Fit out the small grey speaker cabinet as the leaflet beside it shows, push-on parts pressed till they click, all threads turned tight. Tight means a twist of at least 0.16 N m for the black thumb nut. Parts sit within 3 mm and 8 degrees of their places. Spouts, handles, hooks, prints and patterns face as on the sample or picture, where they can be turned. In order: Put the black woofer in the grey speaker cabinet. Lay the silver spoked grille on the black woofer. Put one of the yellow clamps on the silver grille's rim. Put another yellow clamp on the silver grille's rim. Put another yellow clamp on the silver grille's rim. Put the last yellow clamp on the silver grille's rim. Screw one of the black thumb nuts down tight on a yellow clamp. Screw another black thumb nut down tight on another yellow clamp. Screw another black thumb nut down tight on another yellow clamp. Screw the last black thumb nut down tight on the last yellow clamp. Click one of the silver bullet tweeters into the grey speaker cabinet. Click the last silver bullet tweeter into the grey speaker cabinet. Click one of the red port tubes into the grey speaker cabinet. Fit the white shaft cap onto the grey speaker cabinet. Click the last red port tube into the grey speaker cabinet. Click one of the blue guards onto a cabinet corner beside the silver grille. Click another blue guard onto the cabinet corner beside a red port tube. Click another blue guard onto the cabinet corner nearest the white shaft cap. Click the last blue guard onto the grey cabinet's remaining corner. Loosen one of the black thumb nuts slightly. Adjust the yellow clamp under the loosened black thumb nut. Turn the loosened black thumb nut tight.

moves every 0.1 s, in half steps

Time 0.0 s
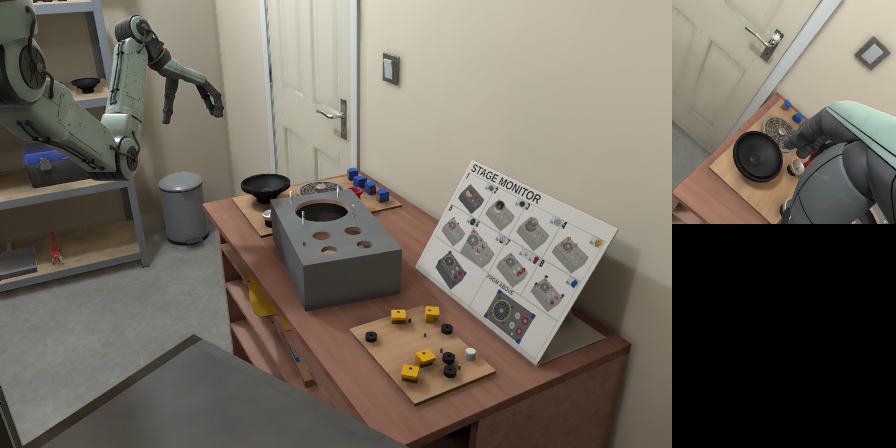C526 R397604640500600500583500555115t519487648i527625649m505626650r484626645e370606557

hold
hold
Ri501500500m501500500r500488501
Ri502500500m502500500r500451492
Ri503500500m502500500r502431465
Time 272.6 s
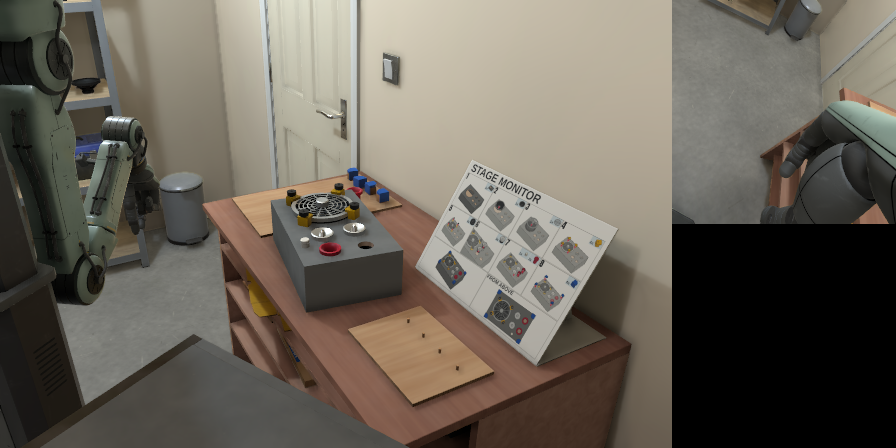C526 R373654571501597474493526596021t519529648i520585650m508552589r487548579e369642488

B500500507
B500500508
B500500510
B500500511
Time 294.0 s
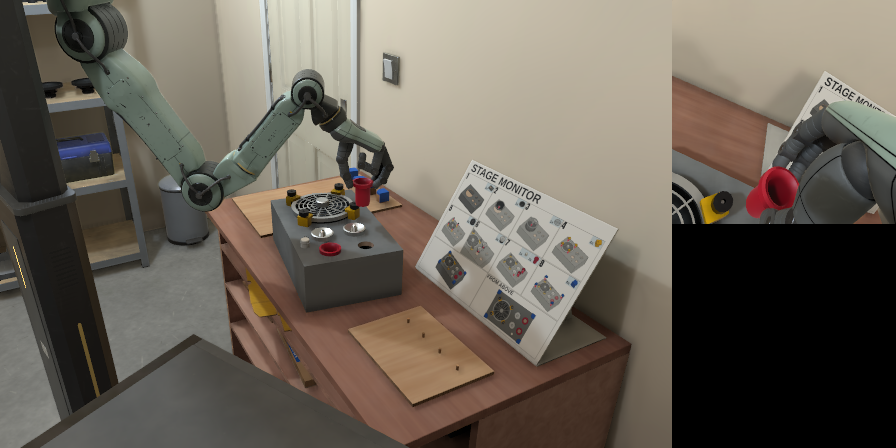C526 R512626565500600500599500515041t519526648i531586650m508587649r487551568e420627565

R503512399498504499500
R503522404
R503534414500502500500
R502538437
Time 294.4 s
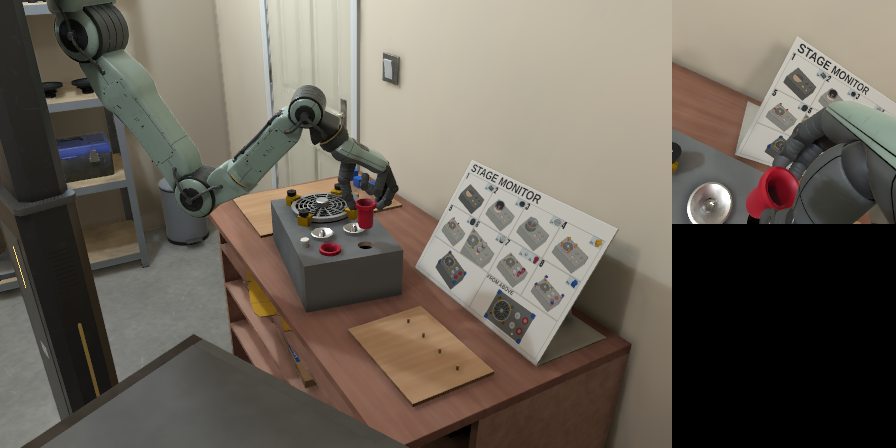C526 R513631544500600500599500513041t519526648i531586650m508587649r487551568e419627556

R500538469497502500500
R499528492
hold
R499502502
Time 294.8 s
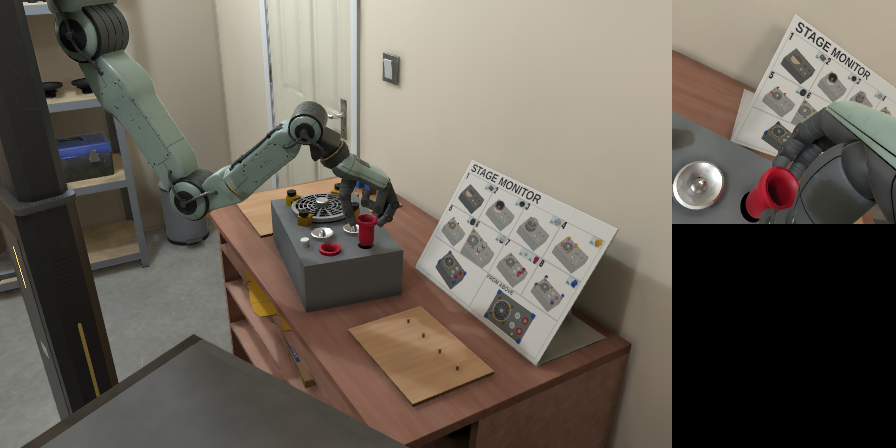C526 R513637540500600499599500512041t519526648i531586650m508587649r487551568e416628555

hold
hold
R500506500t503518496r500501500
R497514500
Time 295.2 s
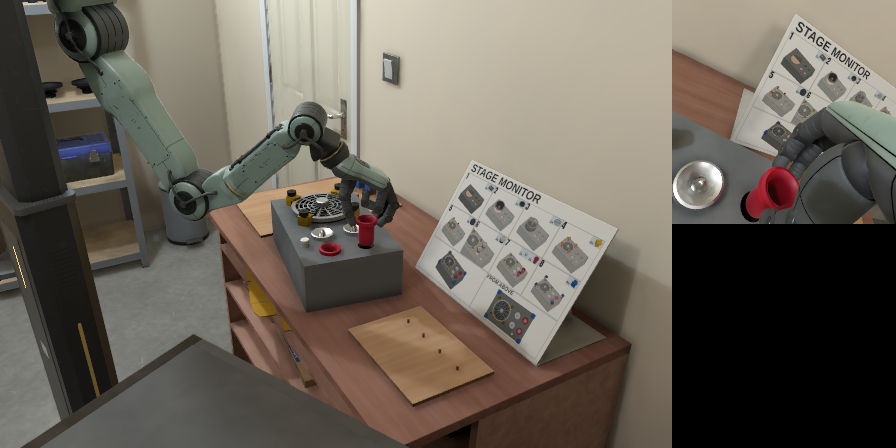C526 R513638540500600499599500512041t520526648i531586650m508587649r487551568e416628555

R498516499
R500516500
R500522500503500500500
R500530500
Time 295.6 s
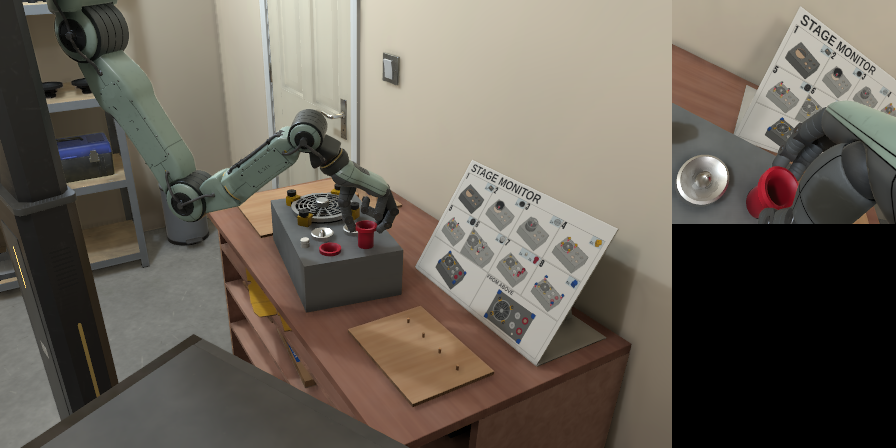C526 R513642540500600500599500512041t521526648i531586650m508587649r487551568e414629556

R500532500
R499532502t500518496
R499526502
R500518500
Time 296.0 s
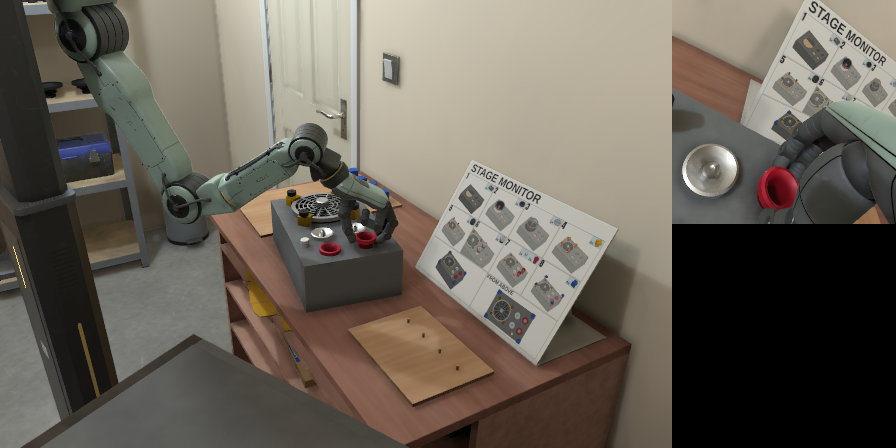C526 R513649540500600501599500512041t520526648i531586650m508587649r487551568e411631557

R500510500
hold
hold
R500500500t501509499i500495500m500495499
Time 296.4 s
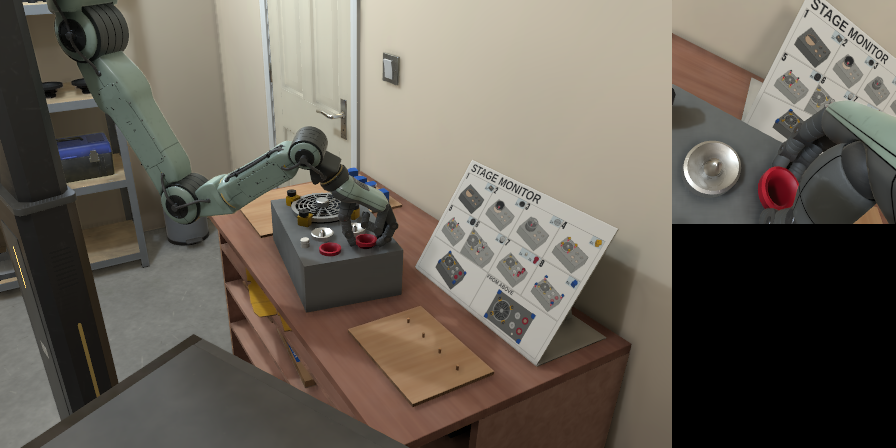C526 R513650540500600500599500512041t520526648i531586650m508587649r487551568e411631557

R500498500t501500500i500499500m500499500
Rt500499500i500501500m500501500
hold
Rt500500499i500501500m500501500
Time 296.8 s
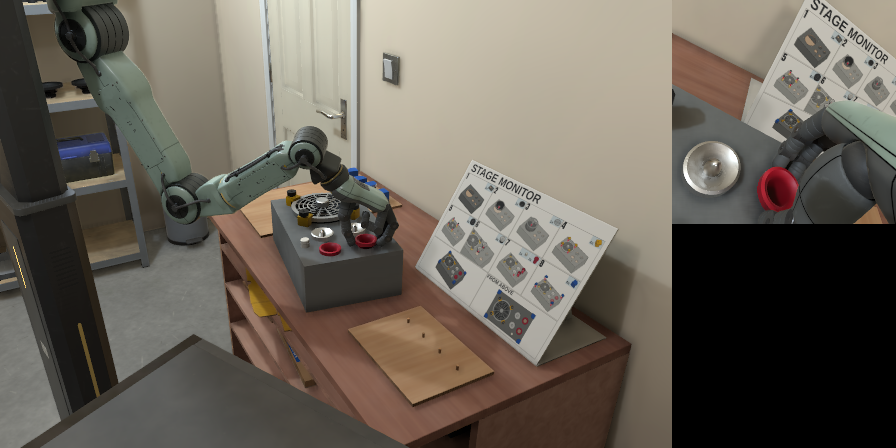C526 R513650540500600500599500512045t520524648i531588650m508588650r487551568e411631557

Ri500501500m500501500
R500494500t500496500i500505500m500505500
R500490500
R500484500m500502500r500499503
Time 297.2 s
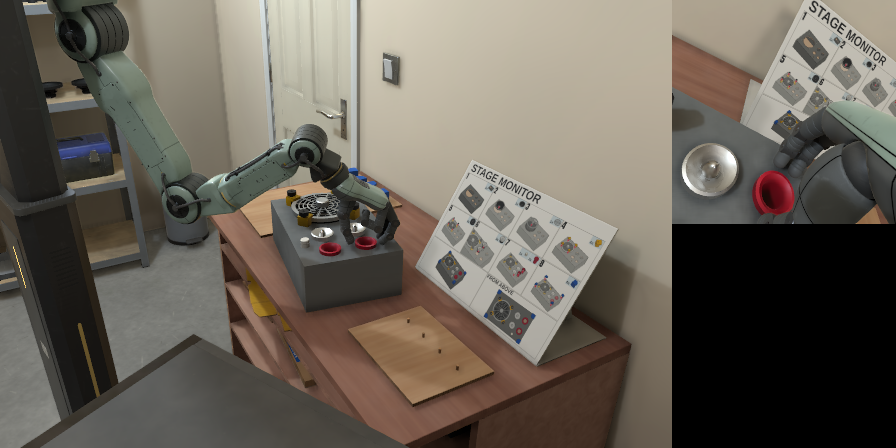C526 R513648540500600500599500512053t520521648i531592650m508593650r487551568e411631557

R501480498t500502501i500497500m500498500r500497512
R503484500t500506500i500493500m500494500
Rt500509500i500490500m500491500
Rt500511500i500490500m500490500
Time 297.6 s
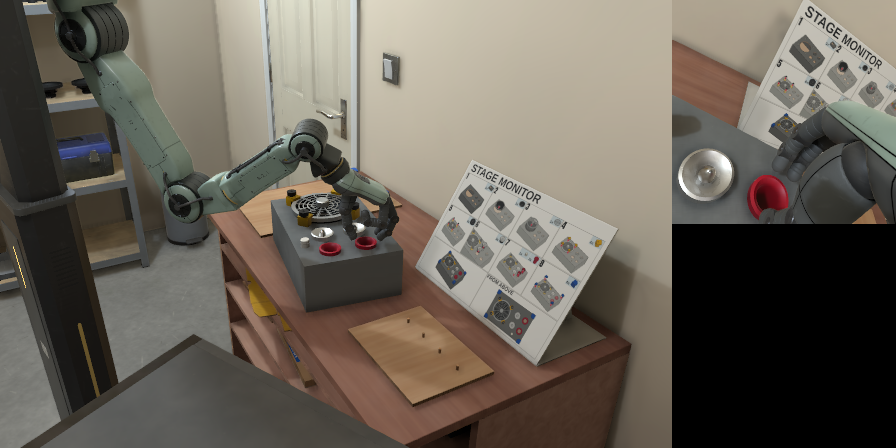C526 R513646540500600500599500512038t520527649i531584650m508585650r487548579e413630556

Rt500510500i500495500m500489500
R500502500t500503500i499495500m500495500
Rt500503500i500496500m500496500
R498502499i500498500m500499500
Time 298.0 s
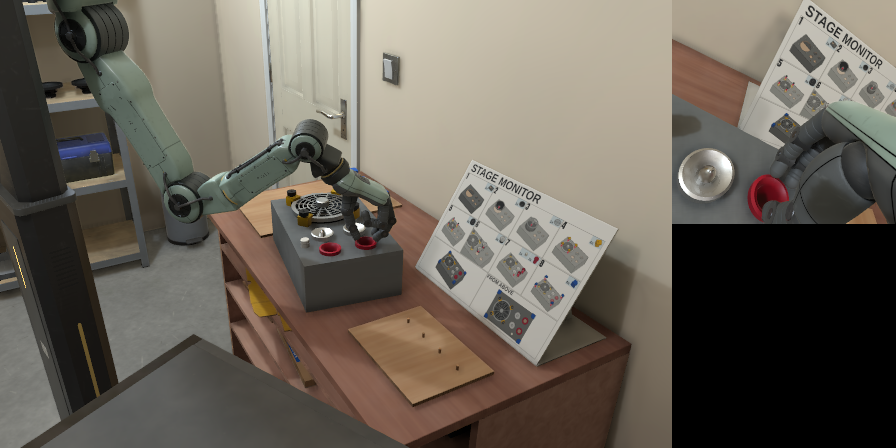C526 R513646540500600500599500512024t520534649i531577650m508577650r487549579e413630556

R500502500t500508498i499496499m500496499r500500498
R500508500t499501500i500499500m500499500r500500501
R499516502t500503499i500498499m500498499r500499500
R499518502t500498501i500501500m500501500r500500501
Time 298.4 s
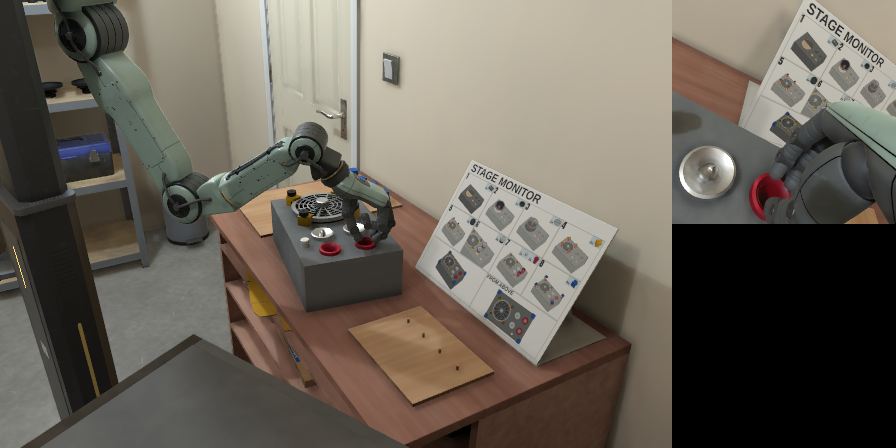C526 R513648540501600500599499512018t520538648i531575649m508575649r487548579e412630556

R499522502t500498501
R500530500i500502501
R500536500i500500501
hold
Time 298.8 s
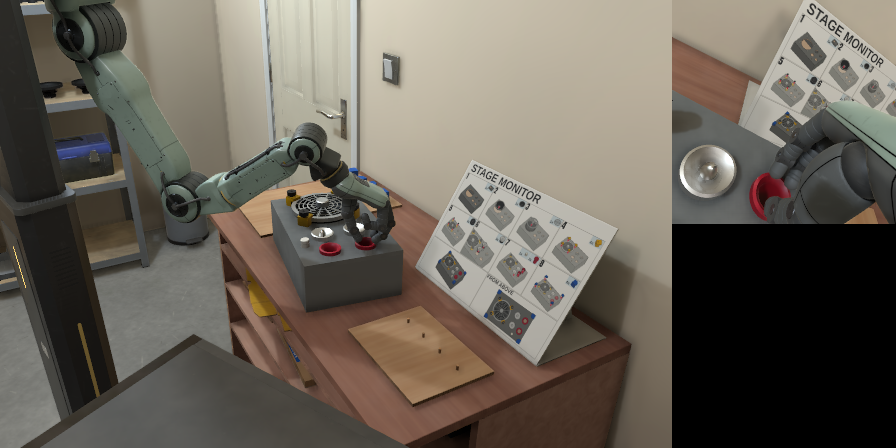C526 R513648540501600500599499512019t520538648i530576650m508576649r487548580e412630556

Rt500497501
Rt500497501
Rt500497501
Rt500494501i501503499m500503500
R499524502t500492501i501505499m500504500
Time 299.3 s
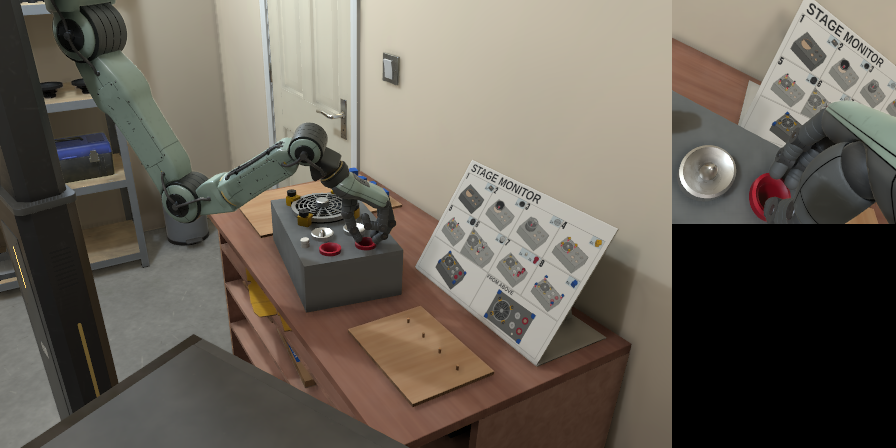C526 R513648540501600500599499512020t520538648i531577649m508577649r487548580e412630556

R499512502t500491502i501505500
R500500500t500490502i500504500
R497488500500500500500t500490502i500501500
R496480502t499492501i499499500
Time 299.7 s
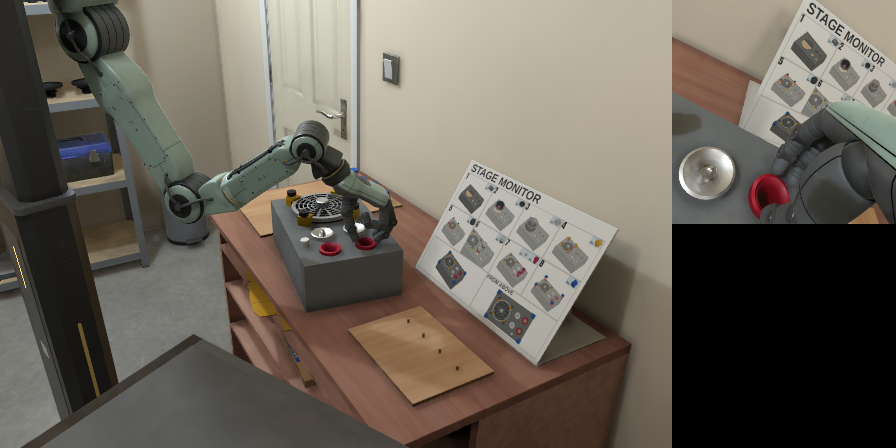C526 R513646540500600501599500512033t519529649i531581649m508580649r487548580e413630556

R497476500t500501500
R500486500t500504499
Rt500505499
hold
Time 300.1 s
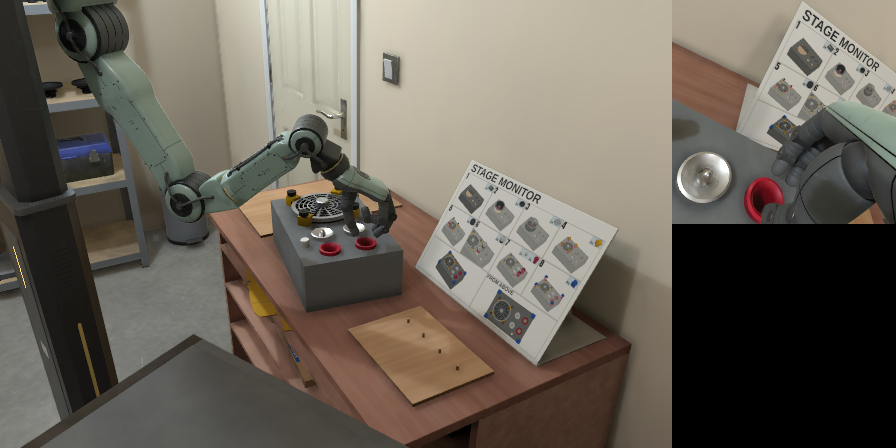C526 R513644540500600501599500512029t519532649i530580649m508580649r487548580e414630556

hold
Ri500500501
Rt500496501i500506502m500496498
Rt499482503i497521504m499481484
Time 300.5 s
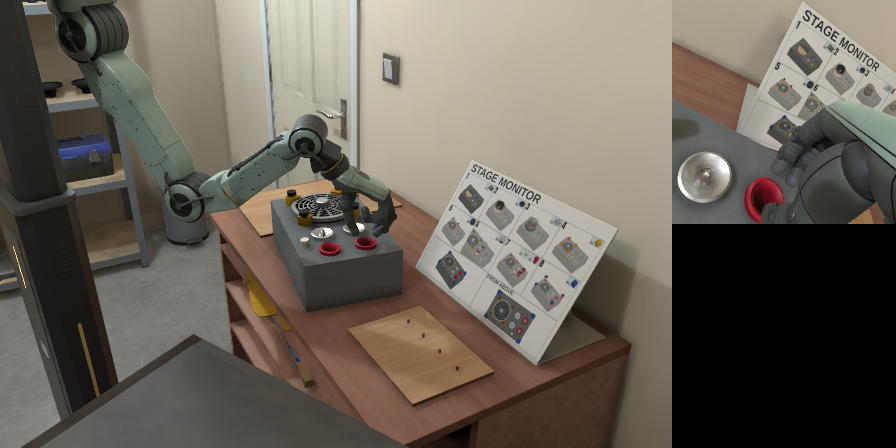C526 R513644540500600501599500512031t519530649i530584651m508576647r487548580e414630556

Rt500466502i496535501m499476464
Rt501462498i493534497m500479454
R500500500t501473496i493522495m501493462
Ri494510497m501499479
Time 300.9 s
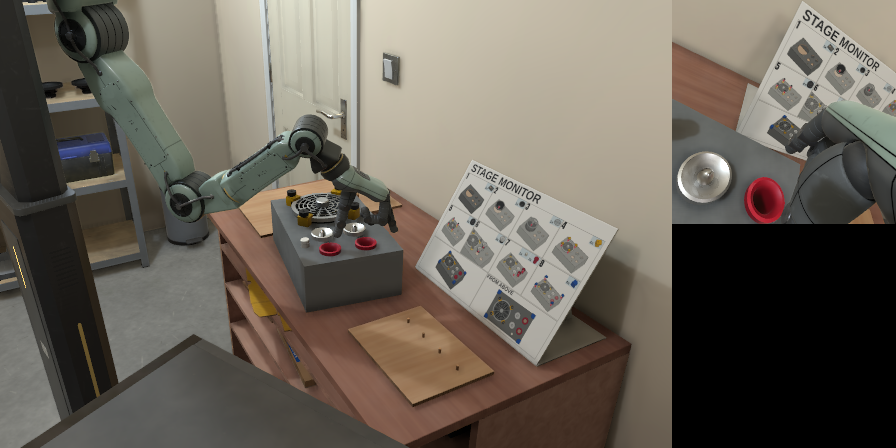C526 R513644540500600501599500512079t520489648i522623649m507552595r487548580e414630556

hold
Rm500500497
R500498503
R501486511
R504472524498498499500t500502501i500498501
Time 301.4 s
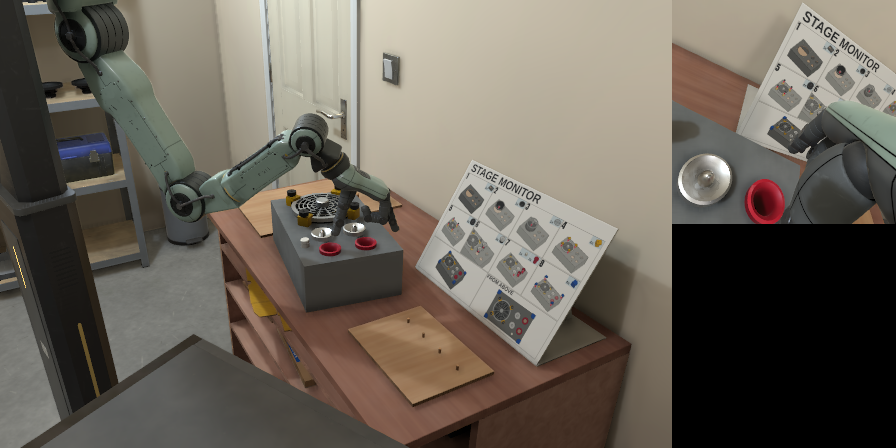C526 R513643541500600501599500512082t520487647i520623649m508553590r487548580e414629556

R507470552497496500500t500505501i500495501
R512474580494496501500t499508501i499491501
R516484598494494501500t499510501i499490500
R516492606496492499500t500509501i500490500
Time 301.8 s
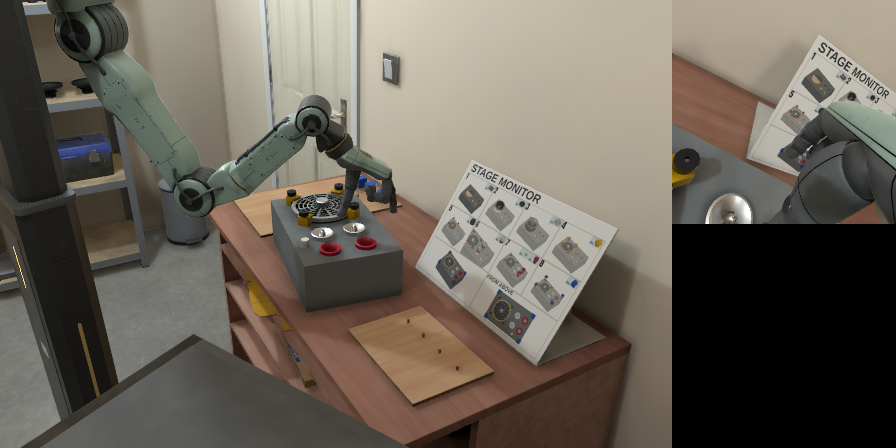C526 R516637556500600497599500515070t519494649i519613650m508553590r487548580e417629562

R516498606494492498500t500506500i500491500
R516502604494492498500t500504499i500491500
R515506605496492499500t500503498i500490500
R515508605496492499500t500507500i500489500
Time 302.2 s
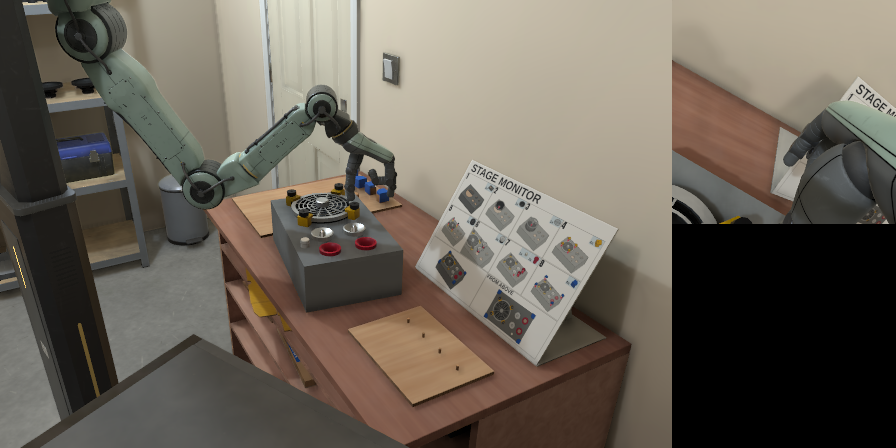C526 R519638579501600493598500521055t519503649i519601650m508553590r487548580e419628572

R515510605494492498500t500509500i500489500
R516514604494492498500t500510500i500496500
R516516604494492498500t500509500i500496500
R516516604495492496500t500509500i500497500
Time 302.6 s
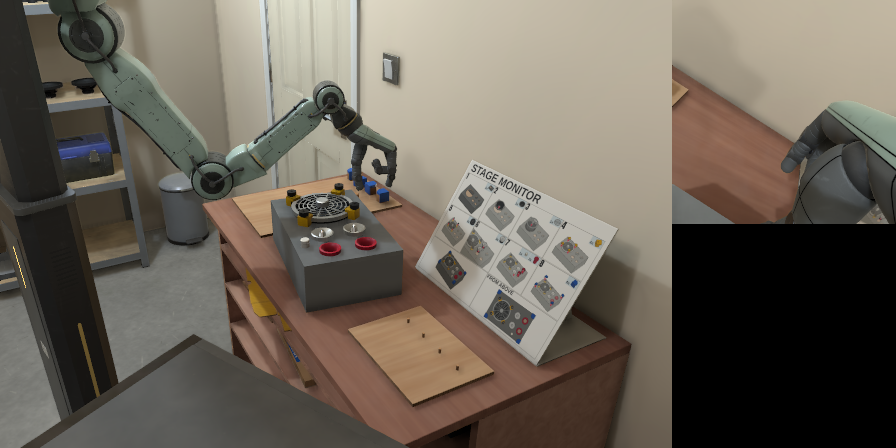C526 R523640602503599488596501527039t519514649i520592650m508552590r487548580e421626582

R515518605495492496500t500499500i500498500
R513520604494492498500t500504499i500493499m500500499r500500499
R515520602495492496500t500501500i500499500m501500500r500500501
R515524602495492496500t500505500r500500501
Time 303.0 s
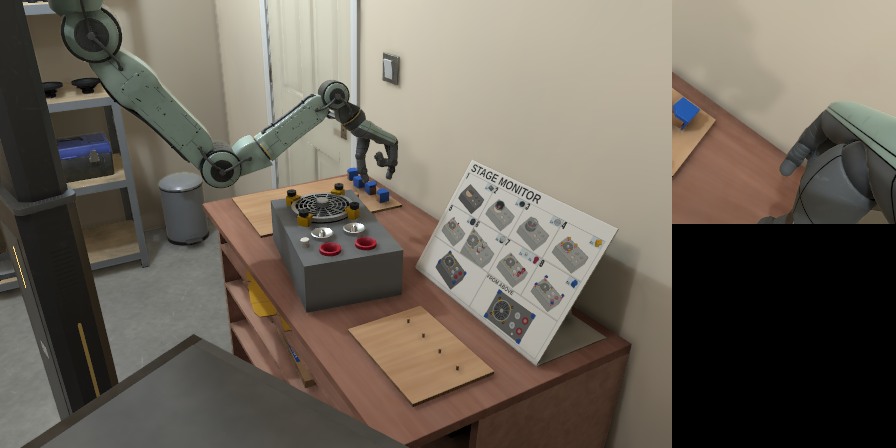C526 R527645625505598483595501533032t519519649i520587650m508552589r487548579e423623593

R516528601495492496500t500502500i499500500r500500501
R514530599495492496500t501509499i501492499m499500498r500500498
R514534599495492496500t500503500i500501500m499500500r500500499
R514538597495492496500i500503500
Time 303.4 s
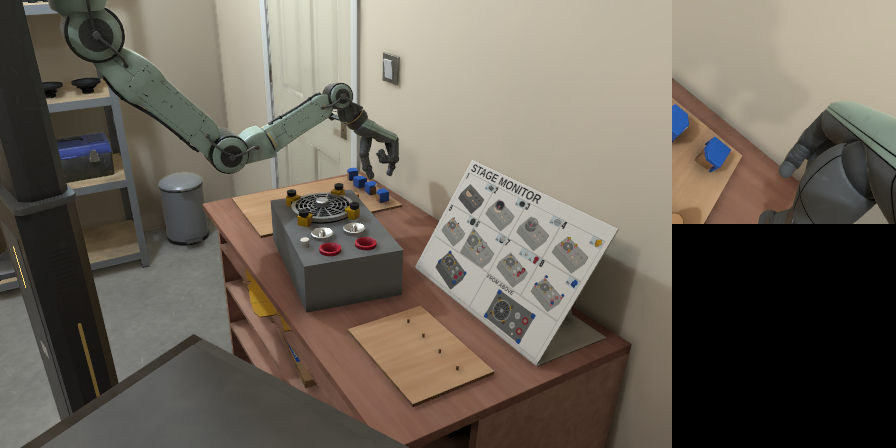C526 R530651647508597479592501538025t520525648i520585650m508552588r487548579e426617604

R513548585497494497500r500500501
R511554569498496496500
R507550539500496497500
R501540514
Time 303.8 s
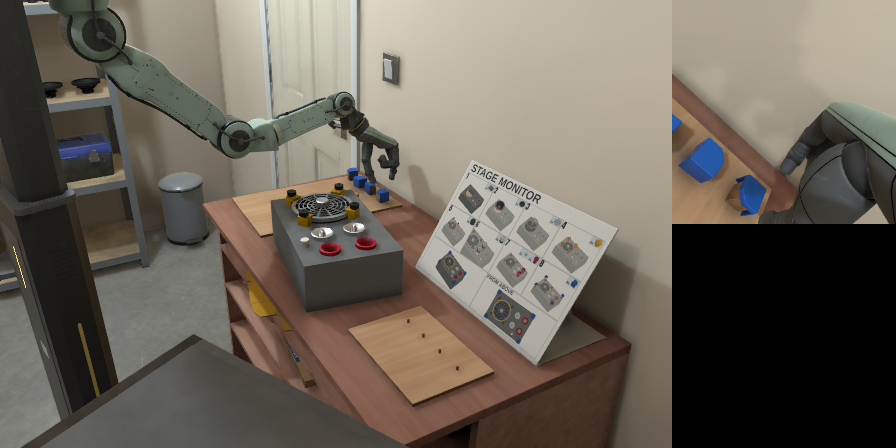C526 R532662663510597476591501542028t520523649i520589650m508552589r487548580e429611612

R501522498501498498500
hold
hold
R500502500
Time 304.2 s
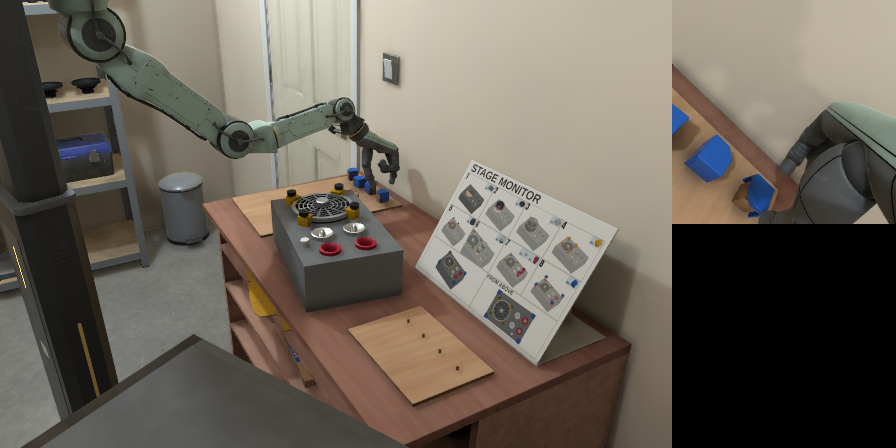C526 R532665662511597477591500543028t520523649i520589650m508552589r487548580e429612612

R500504500
R500512500
R500520497
R500526497
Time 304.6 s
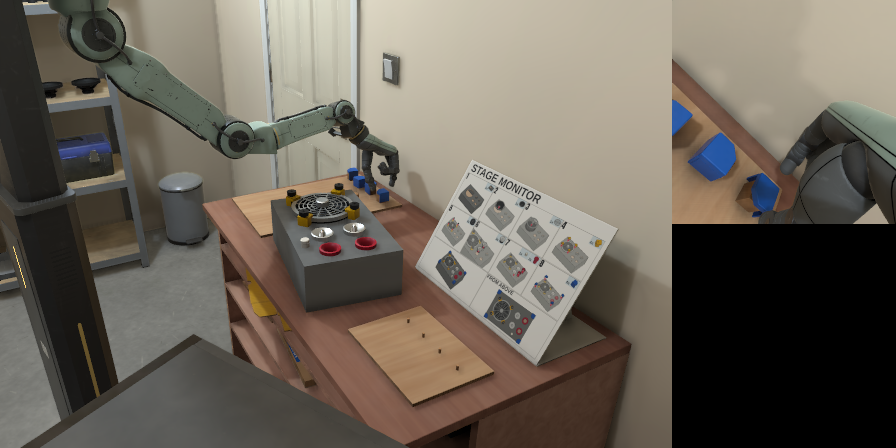C526 R532668662511597477590500543028t520523649i520589650m508552589r487548580e428612612

R501528498t500503500i500499500
R500524500t500502500
R500518500t500506499i500495499m500500499r500500499
Rt500501500i500499500m500500501r500500499
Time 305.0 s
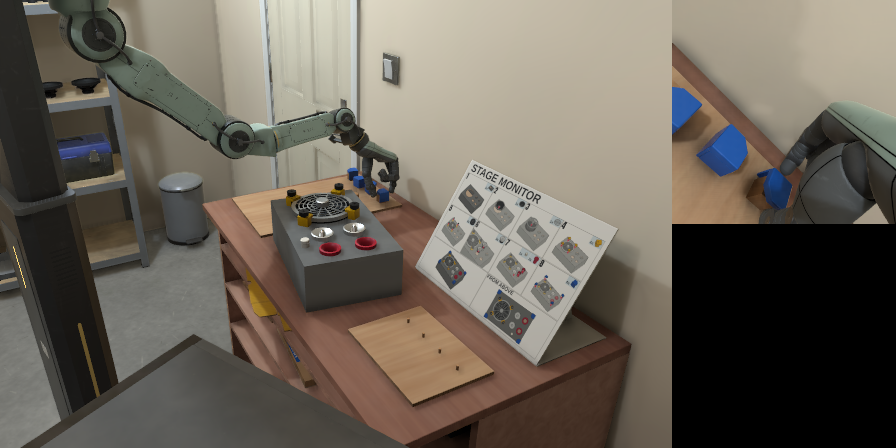C526 R532673662511597477591500542024t520526649i520587650m508552589r487548580e429612612

R500502500t500501500m500500501r501500500
Rt500505499i500496499m500500499r500500499
Rt500501500i499500500m500501500r500500501
Rt500503500i500497500
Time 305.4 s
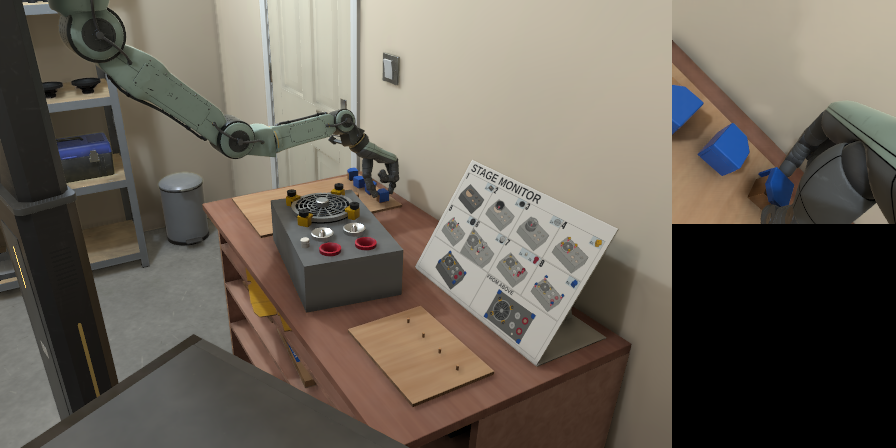C526 R532673662511597477591500542021t520530648i520586649m508552589r487548579e429612612

Rt500502501i500498501m500500501r500500501
Rt500503500i500496500
Rt500504500i500496500
Rt499505500i500495500
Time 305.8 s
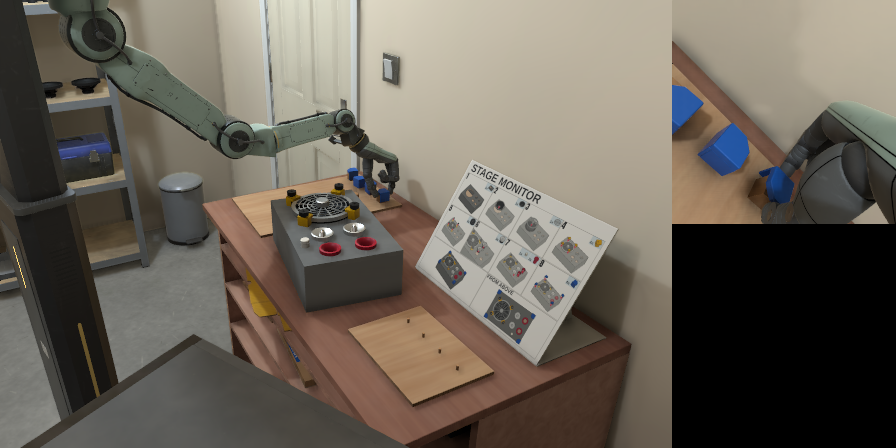C526 R532673662511597477591500542016t520533649i520583650m508552590r487548580e429612612

Rt499500500i500499500
Rt501505498i501494498m500500499r500500498
Rt502511497i502488497m500500496r500500496
Rt502515496i502486497
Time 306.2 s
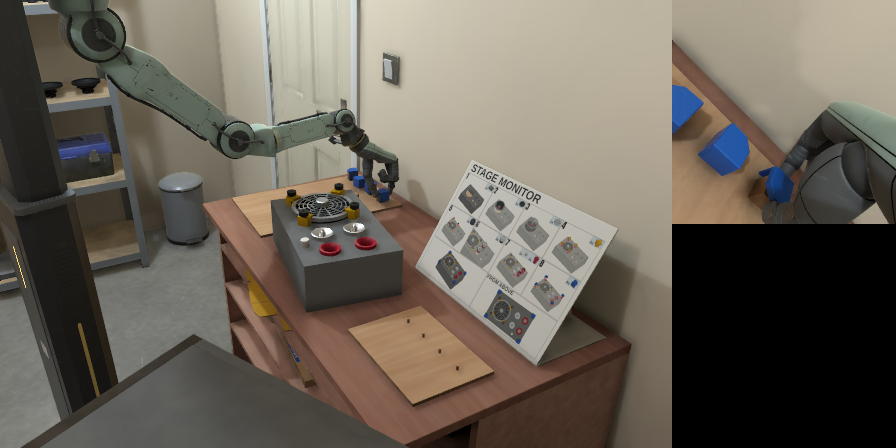C526 R532673662511597477591500542014t520533648i521581650m508552587r487548577e429612612

Rm500500496r500500496
Rm500500496r500500497
Ri502486496m500500496r500500497
Rm500500496r500500497
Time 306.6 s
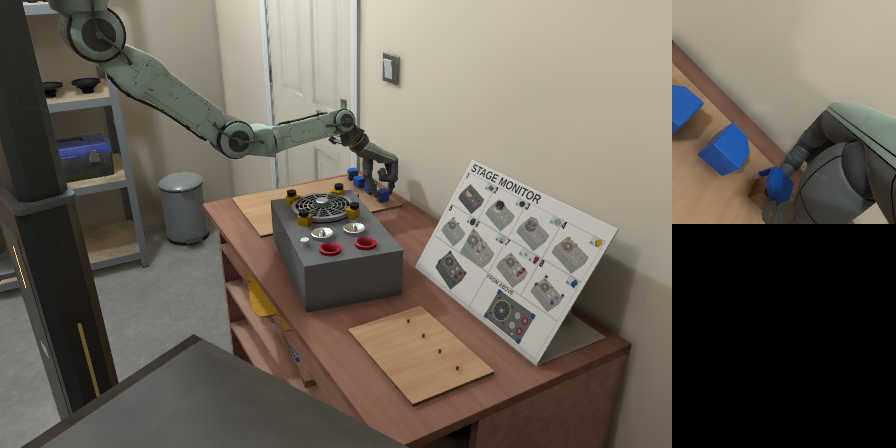C526 R532673662511597477591500542014t520534648i521581650m508552582r487549573e429612612

R500498500
R500484500m500500496r500501497
R498468499
R497452495500492500500
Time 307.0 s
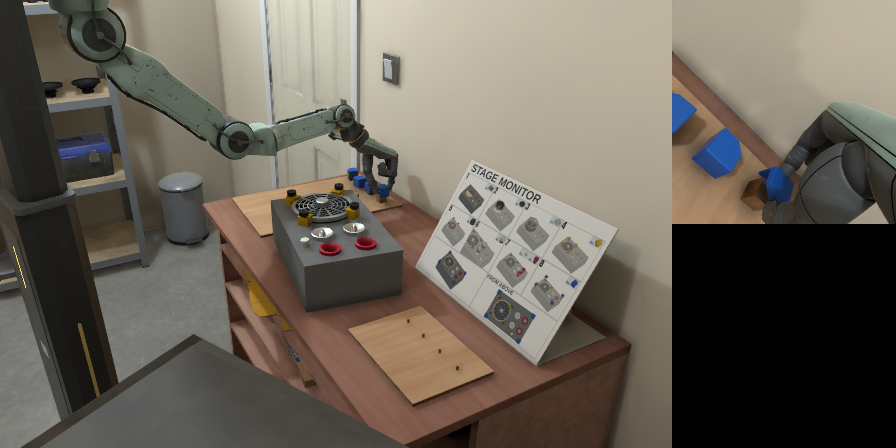C526 R532668662511597477590500543014t520534648i521580650m508552578r487549570e428612612

R493446489500484500500t501515496m500501498r500501498
R486448479500476500500
R480456468499468502500
R476466463499466502500m500501499r499502499
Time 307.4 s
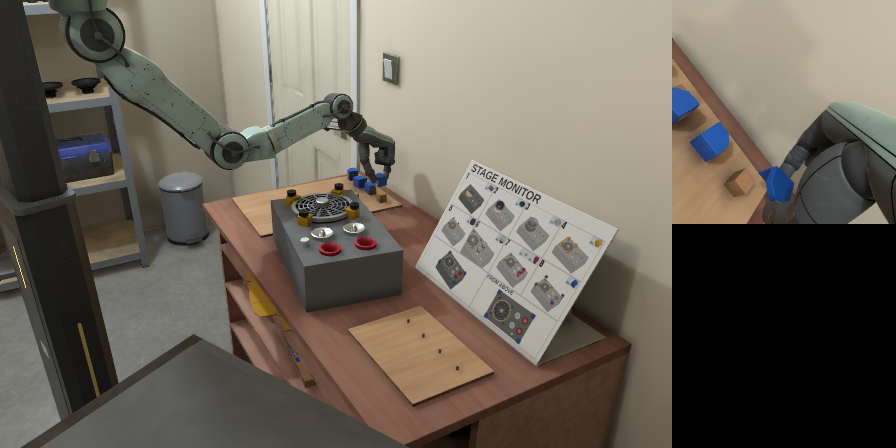C526 R529658657516597480580500561014t520534648i521581650m508553576r487550568e426617606

R476470463500466500500
R476472463500464500500
R476474463499464502500
R478478461499466502500
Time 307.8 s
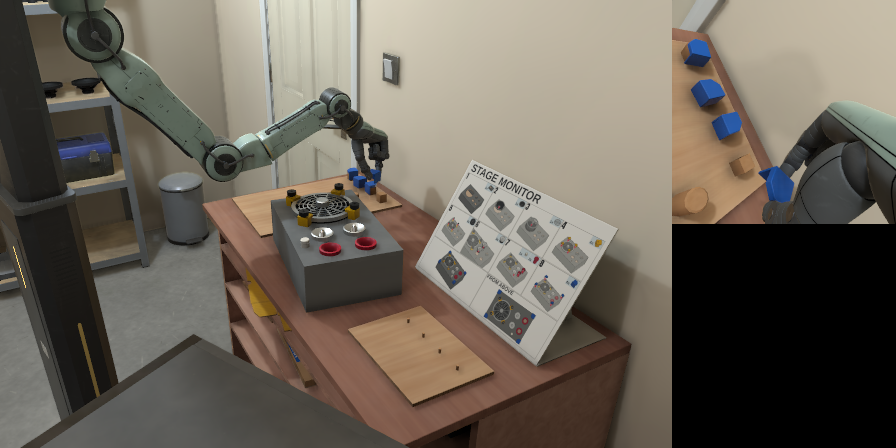C526 R524652649522596484561499579015t520534648i521581650m508554575r486552567e423622598

R479480462500466503500
R479480462500464503500
R479480462499464502500
R476482463499466502500
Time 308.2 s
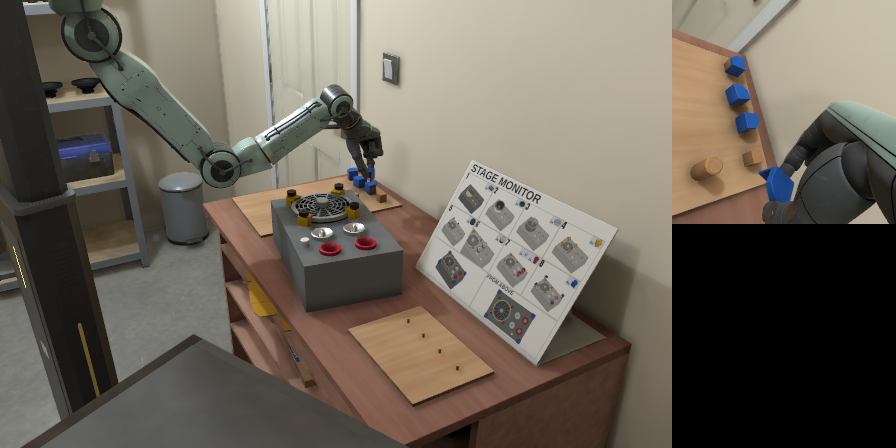C526 R519647641525596490537500593015t520534648i521581650m508554575r486552567e423623592

R476482463500466503500
R478484461500466503500t502515497
R479484459500464503500
R477486458500464503500
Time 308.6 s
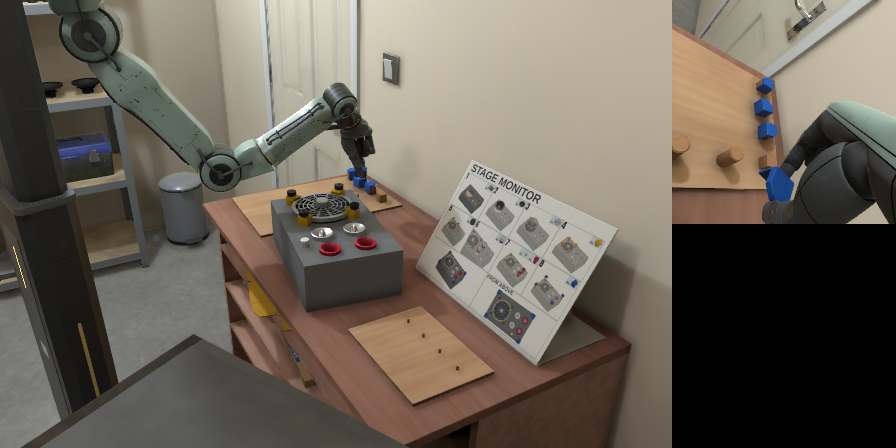C526 R514643633526596497512500599015t520534649i521581650m508554575r486552567e424624586

R476486457500466500500
R474488456500466500500
R473490454499466502500
R475498454497468503500
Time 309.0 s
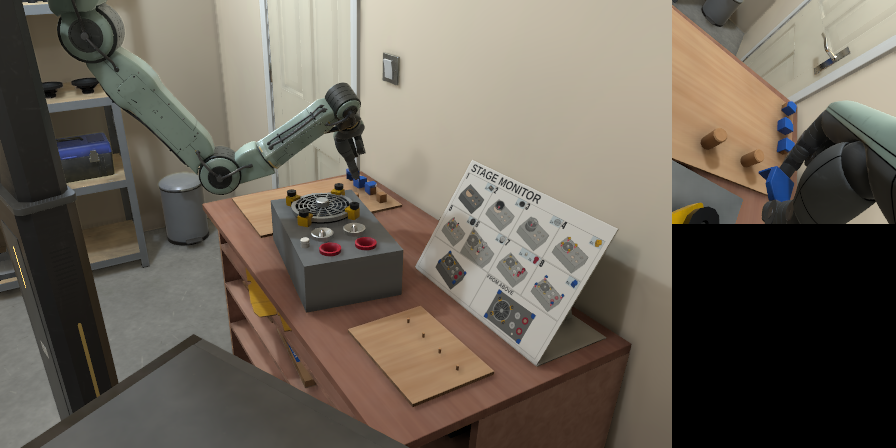C526 R508641623527596504486500599015t520534649i521581650m508554575r486552567e426623581

R477508458499470504500
R486518473500478503500
R495522488499486502500
R500514497
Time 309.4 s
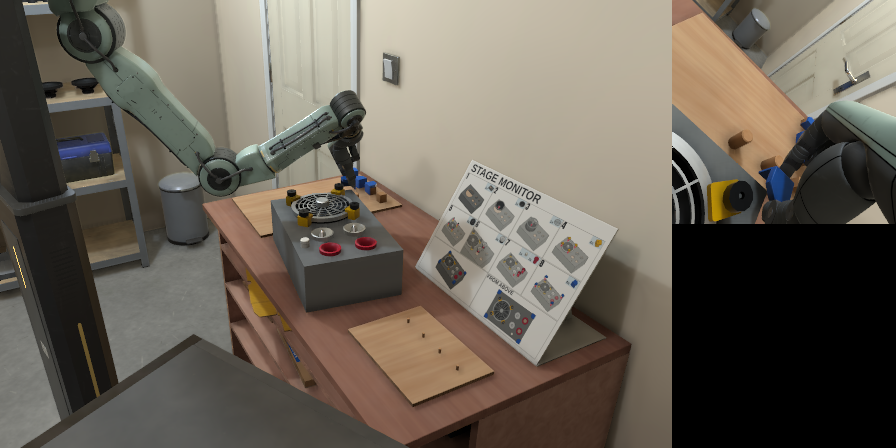C526 R505645618525597508471500596015t520534649i521581650m508554575r486552567e427623578

R500504500
hold
hold
R502510501
R502518501500498500500
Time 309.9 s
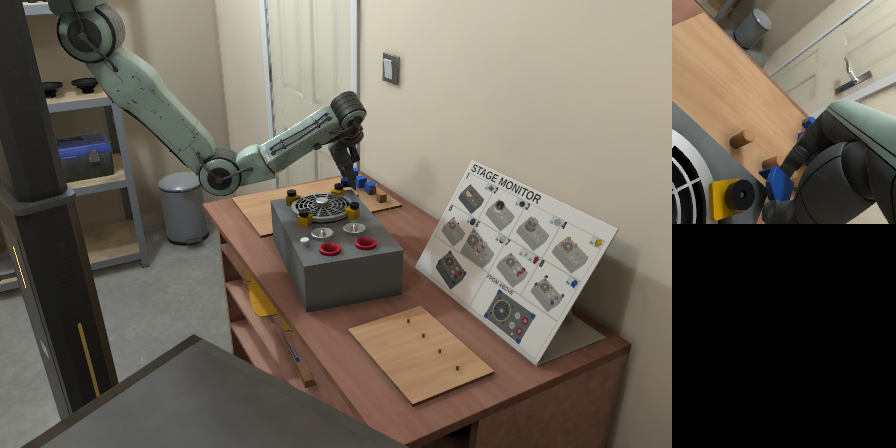C526 R506646618525597507471500596015t520534649i521581650m508554575r486552567e427623578

R500518500
R500514497
R498512496
R497508495498500499500
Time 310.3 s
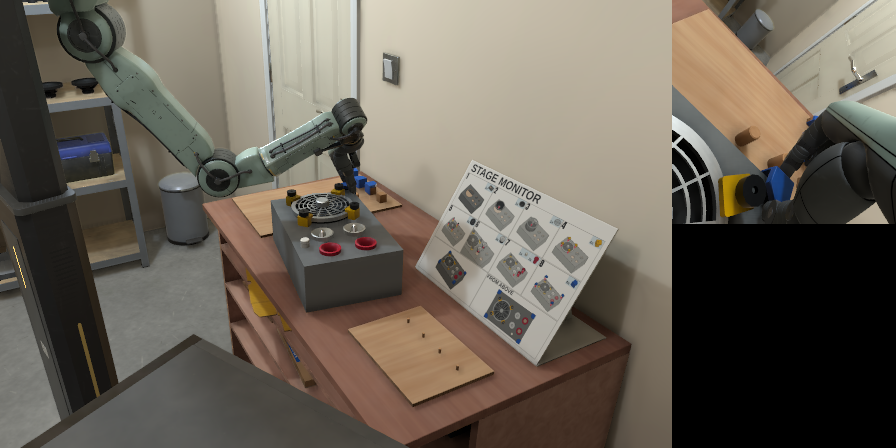C526 R506649618525597508470500596015t520534649i521581650m508554575r486552567e426624578

R498504496
hold
hold
hold
